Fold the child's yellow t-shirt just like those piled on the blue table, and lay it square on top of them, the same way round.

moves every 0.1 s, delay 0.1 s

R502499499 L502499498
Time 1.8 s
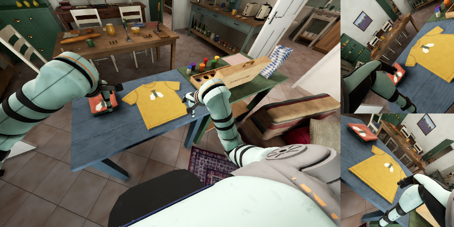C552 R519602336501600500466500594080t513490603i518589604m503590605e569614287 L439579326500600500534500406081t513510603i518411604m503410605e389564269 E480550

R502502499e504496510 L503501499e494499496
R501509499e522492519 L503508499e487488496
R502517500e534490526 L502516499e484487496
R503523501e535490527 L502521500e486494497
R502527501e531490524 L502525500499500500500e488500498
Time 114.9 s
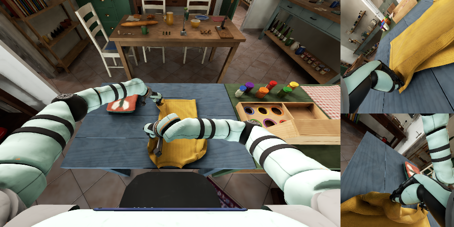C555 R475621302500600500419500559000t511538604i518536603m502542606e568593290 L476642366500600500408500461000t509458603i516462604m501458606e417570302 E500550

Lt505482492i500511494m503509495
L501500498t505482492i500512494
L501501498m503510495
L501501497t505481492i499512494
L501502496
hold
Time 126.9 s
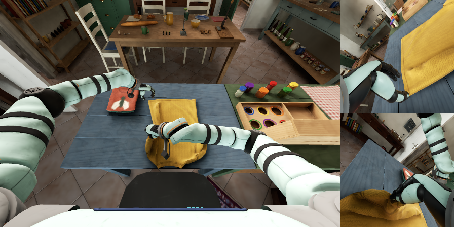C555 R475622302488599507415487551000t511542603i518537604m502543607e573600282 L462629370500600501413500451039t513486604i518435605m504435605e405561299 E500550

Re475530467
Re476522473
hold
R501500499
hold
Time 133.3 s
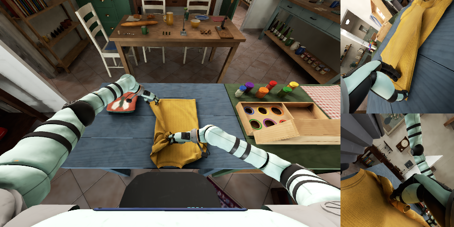C555 R497636300450586505414450509000t511543603i518537604m502543607e600604255 L467643369505599514400504506033t513483604i518437605m504438605e422576300 E500550

L501500496
L500500496
Lt500501501
L501500496
Li500501501
hold
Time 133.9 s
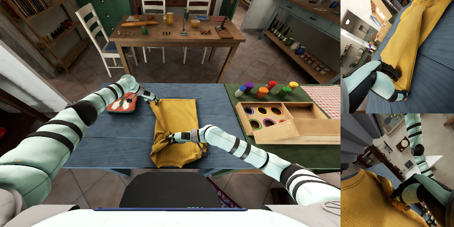C555 R497636300450586505414449509000t511543603i518537604m502543607e600604255 L467643370505599514400504506033t513483604i518437605m504438605e423576301 E500550

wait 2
Lt500498500i500505499m500503500
L502501496t500495500i500508499m500505500
L503500495m500505500
L503500495t500495500i500505500m500505500
L504500496t501495500i500504500m500505500
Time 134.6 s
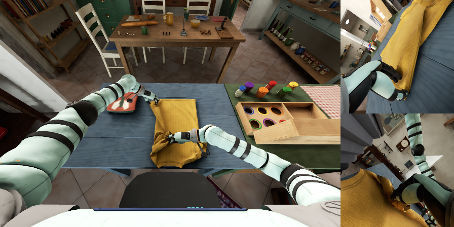C555 R497636300450586505414450509000t511543603i518537604m502543607e600604255 L467643370505599514400504506026t512481605i518444605m504442605e423576301 E500550

L504500495t501495500i500504500m500505500
L504500495t501494500i500505500m500505500
L504500495t501494500i500504500m500505500
L504500495t501494500i500504500m500505500
L503501496t501494500i500504500m500505500
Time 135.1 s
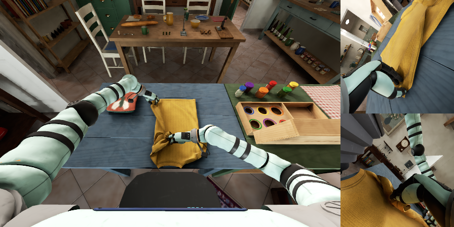C555 R497636300450586505414450509000t511543603i518537604m502543607e600604255 L469643370505599514400504506013t512476605i518451605m504449605e423576301 E500550

L503501496t501494500i500504500m500505500
L504500495t501493500i500504501m500505500
L504500495t501493500i500504500m500506500
L503501496t501492499i500505499m500506499
L503501495t501496499i500505499m500506499
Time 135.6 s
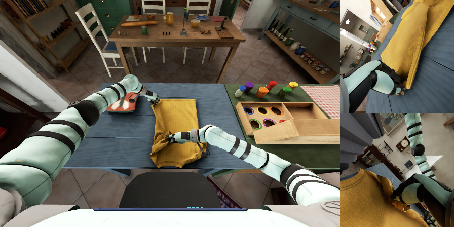C555 R497636300450586505414450509000t511543603i518537604m502543607e600604255 L470643370505599514400505506001t512470606i518457606m504457606e424576301 E500550

L502501495t502481493i499510496m500506496
L501500496t505467485i498519491m501510494
Lt507457475i497524485m502514491
hold
Li497524485
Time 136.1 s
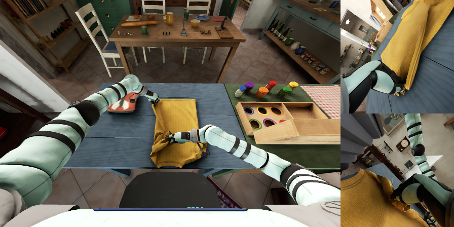C555 R497636300450586505414449509000t511543603i518537604m502543607e600604255 L471643370505599514400505506000t511469606i517460605m503458606e424576301 E500550

hold
hold
L501497496
L501496496500498501500
L501495497500495502500
L502491497500494502500
